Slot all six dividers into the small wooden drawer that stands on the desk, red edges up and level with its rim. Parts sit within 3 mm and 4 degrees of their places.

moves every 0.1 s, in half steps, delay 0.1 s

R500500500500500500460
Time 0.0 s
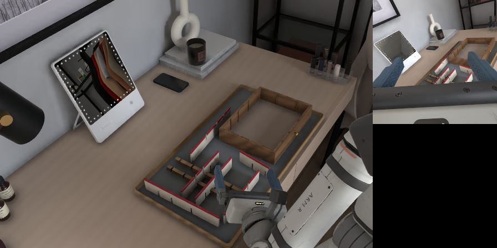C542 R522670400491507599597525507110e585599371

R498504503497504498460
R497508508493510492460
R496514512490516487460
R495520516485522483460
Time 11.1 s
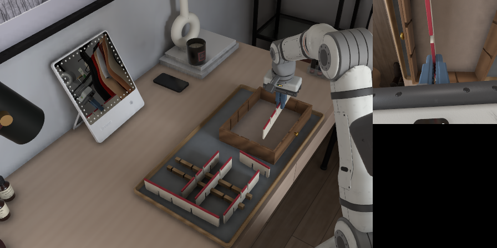C542 R569724516506599510415500553003e577619431

R507512500500510500500
R503504500
hold
hold
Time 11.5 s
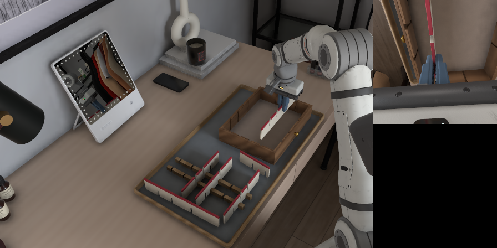C542 R571727516507599509421500561003e577620432

R502514501
R502528501
R502536501
R500534500
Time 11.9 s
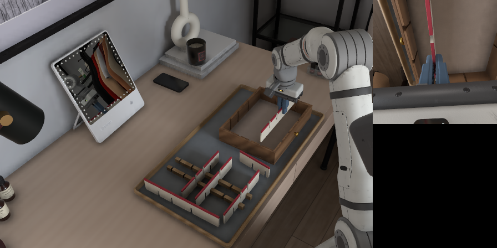C542 R571731517507599509421500561003e577621433

R500534500
R500534500
R500538500
R500538500
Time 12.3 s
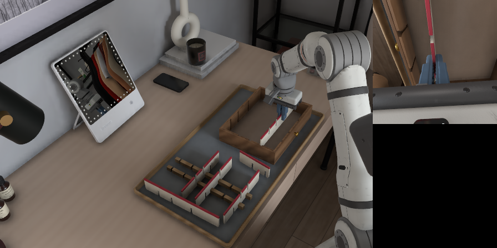C542 R571738516507599509420500561003e577624437

R500534500
R500526500
R498512499
R498504499
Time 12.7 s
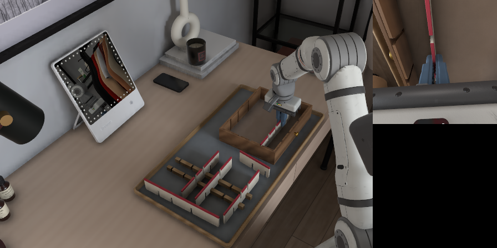C542 R571744517507599509420500561003e576627440

hold
hold
R500500500500500500517
hold
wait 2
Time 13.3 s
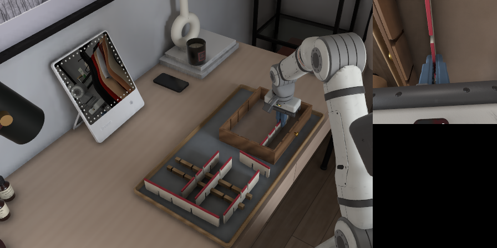C542 R571745516507599509420500560004e576627440

hold
hold
hold
hold
R500476500
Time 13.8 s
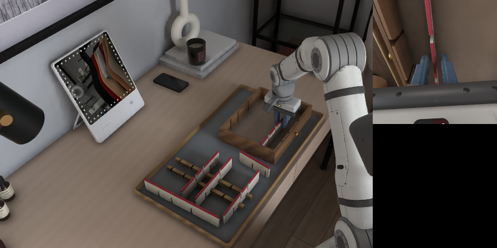C542 R571745516507599509420500561020e576627440

R500452497
R491428483
R480424464503500500500
R464438442509500502500
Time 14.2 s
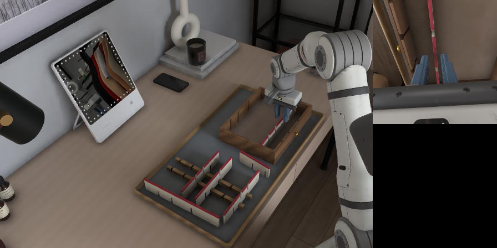C542 R570734514507599510420500561020e577623435

R454460425513500503500
R450478414515500507500
R447488411515498509500
R445494410511498511500
